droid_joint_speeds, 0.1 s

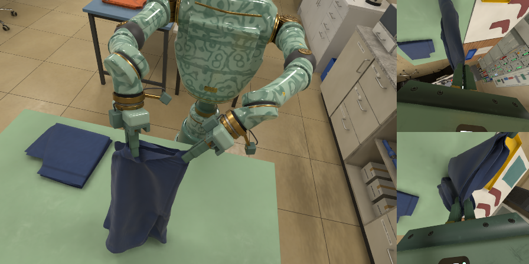R joints 91 13 -59 41 97 -106 -75, 680 -169 1253, 35 12 -93, 68 65 34, 7. L joints 99 5 -94 39 140 -60 120, 674 -32 1270, 35 -66 -67, 88 0 47, 4. Torso joints 475. Base. Camera 1034 -22 1756, -68 1 -74, -15 98 14

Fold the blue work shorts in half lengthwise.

[-0.14, 0.06, -0.02, 0.19, -0.07, 0.09, 0.07, 0.93, -0.10, 0.11, -0.02, 0.19, -0.11, 0.16, -0.03, 1.00, 0.000, 0.000, 0.000, 0.00]
